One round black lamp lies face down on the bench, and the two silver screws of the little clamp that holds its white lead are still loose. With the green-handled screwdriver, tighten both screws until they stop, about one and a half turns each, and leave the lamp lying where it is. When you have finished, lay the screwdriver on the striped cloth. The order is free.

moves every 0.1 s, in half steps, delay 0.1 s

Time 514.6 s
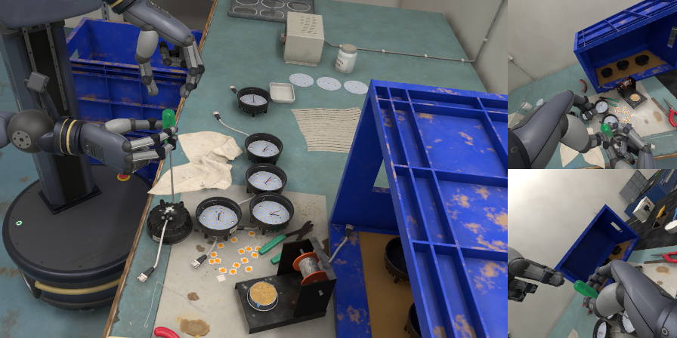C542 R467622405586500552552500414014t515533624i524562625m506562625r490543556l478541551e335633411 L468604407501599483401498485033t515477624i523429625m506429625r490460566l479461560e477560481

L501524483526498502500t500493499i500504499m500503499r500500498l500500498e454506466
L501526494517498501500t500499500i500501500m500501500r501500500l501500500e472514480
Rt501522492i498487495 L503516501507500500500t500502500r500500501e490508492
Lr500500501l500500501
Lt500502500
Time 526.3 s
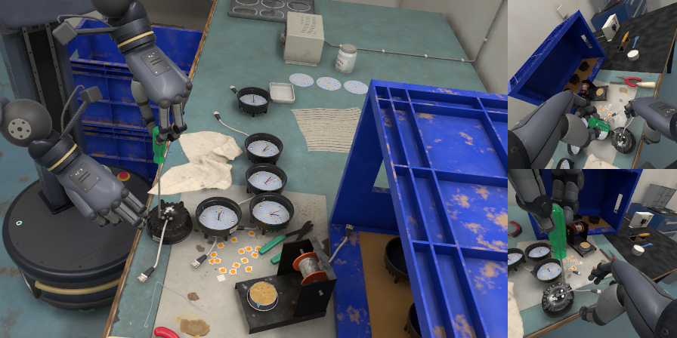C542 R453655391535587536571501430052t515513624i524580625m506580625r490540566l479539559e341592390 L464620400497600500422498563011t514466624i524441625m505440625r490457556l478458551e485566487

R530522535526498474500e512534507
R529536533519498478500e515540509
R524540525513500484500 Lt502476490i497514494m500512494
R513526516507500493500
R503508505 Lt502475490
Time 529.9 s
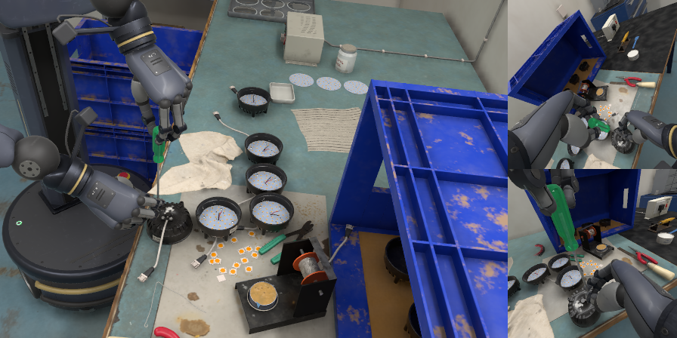C542 R461662399549571551572500431000t515541624i524555626m506549624r490540561l479539554e344600392 L464620400497600500422498563011t514466624i524441625m506440625r490457556l478458551e485566487

Rt500499500i500501500m500501500
Rt500498500i500502500m500503500
Rt500497499i500503499m500504499
Rt500496500i500504500m500505500
Rt500494500i500506499m500510500r500500502l500500502
Rm500508502
Ri500502499m500506501r500500502l500499502
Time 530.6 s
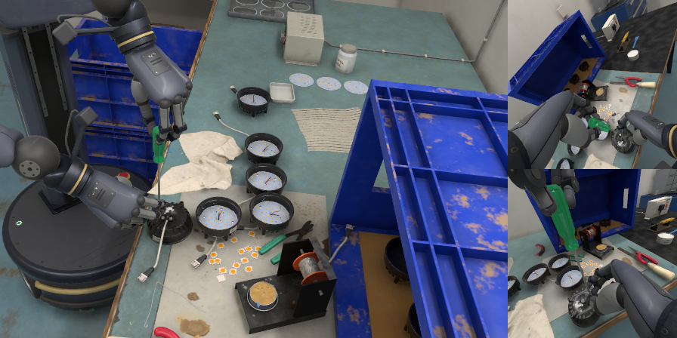C542 R461662399549571551572500431007t515536624i524560626m506555624r490540562l479540556e344600392 L464620400497600500422498563011t514467624i524441625m506440625r490457556l478458551e485566487

Rt500498500i500499500r500500502l500500502
hold
R502500503
R505500504t500503500i500497500m500496500r500500501
R505500504i500496500
Rm500496500
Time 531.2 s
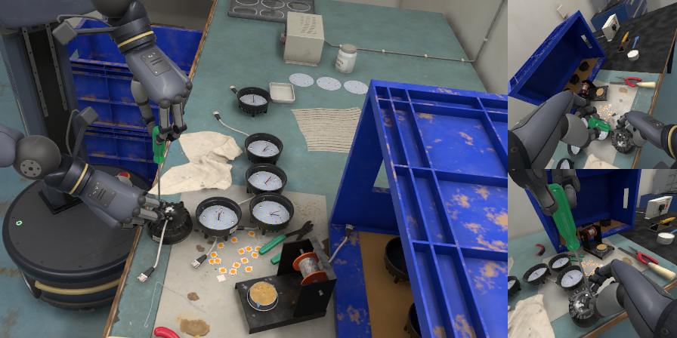C542 R461662399549571551572500431011t515534624i524560625m506559625r490540566l478539559e345601393 L464620400497600500422498563011t514467624i524441625m506440625r490457556l478458551e485566487

Rt500503500i500496500m500496500
Ri500496500m500496500
Rt500503500i500496500m500495500
Rt500503500i500495500m500495500
Rt500503500i500495500
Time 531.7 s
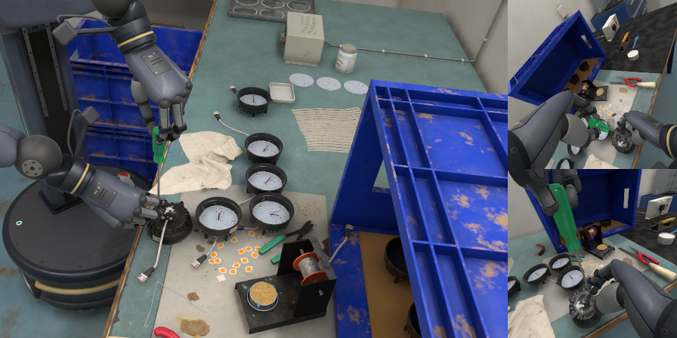C542 R461662399549571551572500431001t515538624i524554625m506553625r490540566l478539559e345601393 L464620400497600500422498563011t514466624i524441625m506440625r490457556l478458551e485566487

Rt500503501
Rt500502499i499499499m500499499
Rt501507497i498497498m500498498r500500498l501500499
Rt501511495i498495497m500496497r500500497l501500497
hold
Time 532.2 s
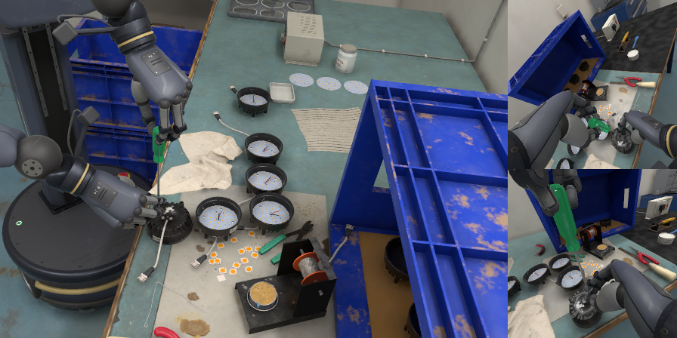C542 R461662399549571551572500431000t515539624i524553625m506551625r490540566l479539559e345601393 L464620400497600500422498563011t514466624i524441625m506440625r490457556l478458551e485566487

Rt501509497m500495498r500500497
Rr500500497l500500498
Rl500500498
R504500502m499494497r500500497l500501498 L504502502
R509502503 L508504504
R511504505r500500497l500501498 L511506505
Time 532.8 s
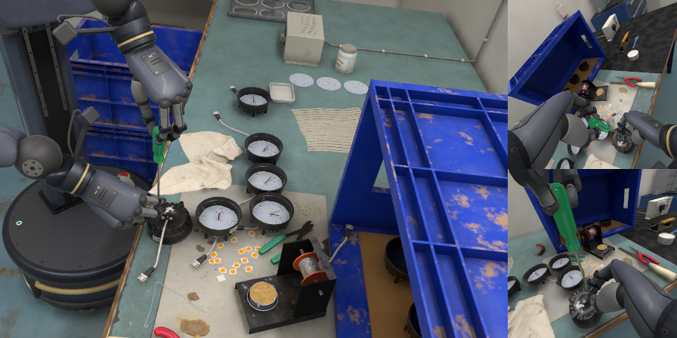C542 R462662400549571551572500431000t515540624i524552625m506551625r491540560l479540554e346602393 L465620400497600500422498563011t514466624i524441625m506440625r490457556l478458551e486567487

R509506503 L509506503
R503508501 L506508501
R500508500r499501499l500501498 L500508500
R500506500 L500506500
L500504500
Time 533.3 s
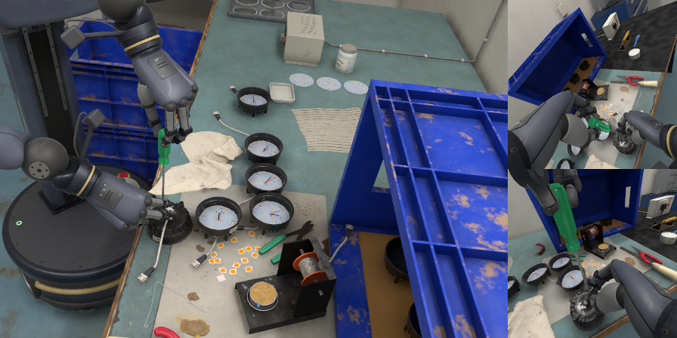C542 R463664400549571551572500431000t515540624i524552625m506551625r490540557l478541552e347603393 L466622400497600500422498563011t514466624i524441625m506440625r490457556l478458551e486568488

R500502500r500502499
R500504500 L500504500
hold
R500504500 L500506500
R500506500
L500508500
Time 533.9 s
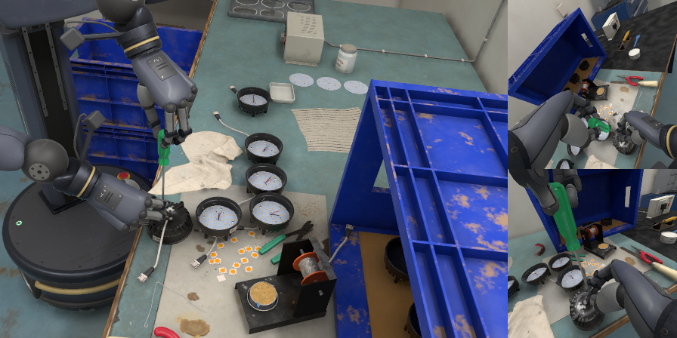C542 R463665400549571551572499431000t515540624i524552625m506551625r490542556l478542551e347603393 L466622400498600500422498563011t514466624i524441625m506440625r490457556l478458551e486568488

R500500500 L500500500
Li497516493
hold
hold
hold
hold
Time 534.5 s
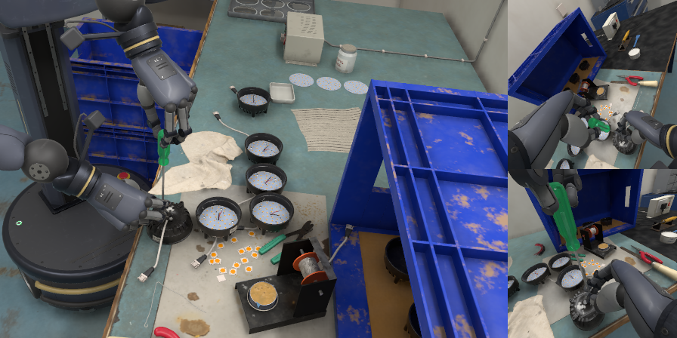C542 R463665400549571551572500431000t515540624i524552625m506551625r490542556l478542551e347603393 L466622400497600500422498563010t514466624i525442625m506440625r490457556l478458551e486568488

L500502500
hold
R499502503
L501502502
R501500504
L502502503
R501502504 L501502504
hold
